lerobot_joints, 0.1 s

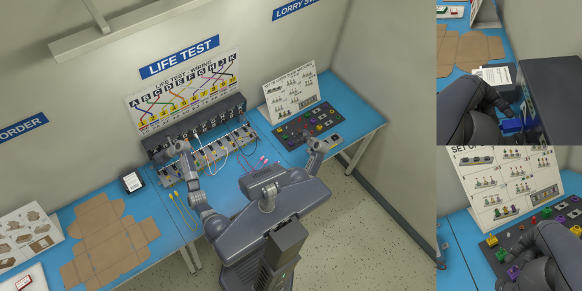R joints 79 23 -15 103 45 -87 15, 395 -511 175, 50 41 -76, 64 -77 0, 12, tips 15 28 124, 15 66 125, 7 43 74, -10 40 66, -21 39 60. L joints -6 62 -13 40 -34 -83 123, 745 231 180, 61 4 -79, 10 -99 3, 11, tips 14 -28 125, 15 -66 125, 6 -43 72, -10 -41 64, -21 -39 58. Torso joints 599. Base. Camera -351 401 1855, 48 -25 -84, -53 -85 -5
{"right_j1.pos": 78.9, "right_j2.pos": 23.3, "right_j3.pos": -14.6, "right_j4.pos": 102.6, "right_j5.pos": 45.4, "right_j6.pos": -86.8, "right_j7.pos": 14.6, "right_grip.pos": 12, "right_thumb_x.pos": 14.7, "right_thumb_y.pos": 28.1, "right_thumb_z.pos": 124.0, "right_index_x.pos": 15.0, "right_index_y.pos": 66.4, "right_index_z.pos": 125.5, "right_middle_x.pos": 6.5, "right_middle_y.pos": 43.2, "right_middle_z.pos": 73.6, "right_ring_x.pos": -9.8, "right_ring_y.pos": 40.4, "right_ring_z.pos": 66.1, "right_little_x.pos": -21.1, "right_little_y.pos": 38.9, "right_little_z.pos": 59.7, "left_j1.pos": -6.0, "left_j2.pos": 62.2, "left_j3.pos": -13.4, "left_j4.pos": 39.8, "left_j5.pos": -34.3, "left_j6.pos": -82.7, "left_j7.pos": 122.8, "left_grip.pos": 12, "left_thumb_x.pos": 14.1, "left_thumb_y.pos": -28.4, "left_thumb_z.pos": 124.5, "left_index_x.pos": 15.1, "left_index_y.pos": -66.0, "left_index_z.pos": 125.4, "left_middle_x.pos": 6.4, "left_middle_y.pos": -43.2, "left_middle_z.pos": 72.1, "left_ring_x.pos": -9.8, "left_ring_y.pos": -40.7, "left_ring_z.pos": 64.4, "left_little_x.pos": -21.4, "left_little_y.pos": -39.5, "left_little_z.pos": 58.4, "t1.pos": 599.4, "forward.pos": 0.0, "left.pos": 0.0, "turn_left.pos": 0.0}

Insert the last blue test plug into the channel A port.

{"right_j1.pos": 78.9, "right_j2.pos": 23.3, "right_j3.pos": -14.6, "right_j4.pos": 102.6, "right_j5.pos": 45.4, "right_j6.pos": -86.9, "right_j7.pos": 14.6, "right_grip.pos": 11, "right_thumb_x.pos": 14.0, "right_thumb_y.pos": 28.7, "right_thumb_z.pos": 123.6, "right_index_x.pos": 14.9, "right_index_y.pos": 66.0, "right_index_z.pos": 125.5, "right_middle_x.pos": 6.5, "right_middle_y.pos": 43.3, "right_middle_z.pos": 73.8, "right_ring_x.pos": -9.9, "right_ring_y.pos": 40.4, "right_ring_z.pos": 66.1, "right_little_x.pos": -20.8, "right_little_y.pos": 38.9, "right_little_z.pos": 59.7, "left_j1.pos": -5.6, "left_j2.pos": 60.3, "left_j3.pos": -13.4, "left_j4.pos": 46.1, "left_j5.pos": -34.3, "left_j6.pos": -86.3, "left_j7.pos": 120.3, "left_grip.pos": 13, "left_thumb_x.pos": 15.5, "left_thumb_y.pos": -27.5, "left_thumb_z.pos": 124.3, "left_index_x.pos": 15.0, "left_index_y.pos": -65.8, "left_index_z.pos": 125.7, "left_middle_x.pos": 6.5, "left_middle_y.pos": -43.7, "left_middle_z.pos": 73.5, "left_ring_x.pos": -9.8, "left_ring_y.pos": -40.7, "left_ring_z.pos": 66.4, "left_little_x.pos": -21.1, "left_little_y.pos": -39.4, "left_little_z.pos": 58.6, "t1.pos": 599.4, "forward.pos": 0.2, "left.pos": -0.1, "turn_left.pos": 0.0}
